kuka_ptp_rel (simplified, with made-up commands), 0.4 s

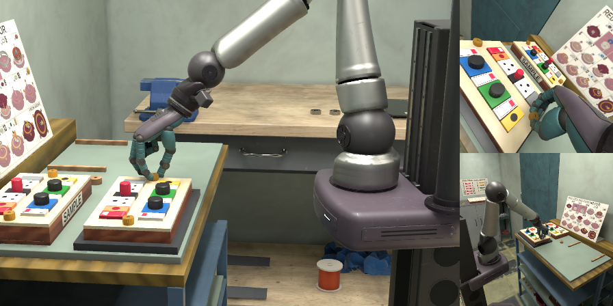R joints 72 20 66 120 -21 16 -3, 488 -50 71, 0 0 -100, 99 14 0, 9, tips 12 35 123, 24 58 124, 5 60 124, -10 43 56, -22 42 51. Torso joints 623. Base. Camera 510 1387 547, -12 -95 -29, -99 12 0

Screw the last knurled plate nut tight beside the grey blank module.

PTP_REL {A1 -20.97, A2 -9.09, A3 -21.05, A4 1.80, A5 -4.50, A6 -2.68, A7 22.75}
GRIP(0.0)
SET_thumb({thumb_x 0.9, thumb_y -0.1, thumb_z 0.1})
